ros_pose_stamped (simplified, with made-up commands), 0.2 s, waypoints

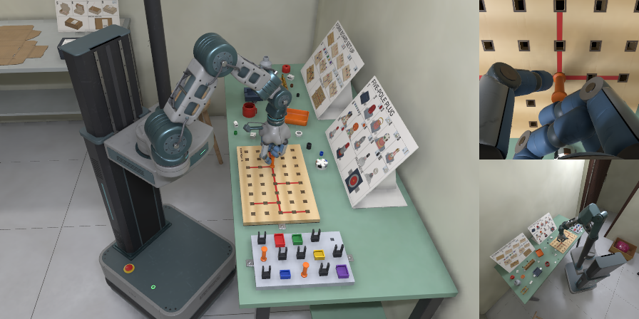R 363 262 66, 0 0 -100, 8 100 0, 26, tips 0 -23 157, -15 0 130, 0 22 157, 23 0 97. Base. Camera 934 -705 1042, -45 60 -66, 80 60 1
pose: {position: {x: 0.3634, y: 0.2620, z: 0.0664}, orientation: {x: -0.038, y: -0.999, z: 0.001, w: 0.000}}
gripper: {position: 0.0255}
thumb: {thumb_x: 0.0000, thumb_y: -0.0225, thumb_z: 0.1572}
index: {index_x: -0.0149, index_y: 0.0000, index_z: 0.1295}
middle: {middle_x: 0.0000, middle_y: 0.0220, middle_z: 0.1574}
ring: {ring_x: 0.0227, ring_y: 0.0000, ring_z: 0.0969}
base: {forward: 0.0000, left: 0.0000, turn_left: 0.000}

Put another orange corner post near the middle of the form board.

pose: {position: {x: 0.3835, y: 0.2274, z: 0.1121}, orientation: {x: -0.113, y: -0.994, z: -0.002, w: -0.002}}
gripper: {position: 0.0262}
thumb: {thumb_x: 0.0000, thumb_y: -0.0224, thumb_z: 0.1572}
index: {index_x: -0.0172, index_y: 0.0000, index_z: 0.1270}
ring: {ring_x: 0.0234, ring_y: 0.0000, ring_z: 0.0990}
base: {forward: 0.0005, left: 0.0000, turn_left: 0.001}
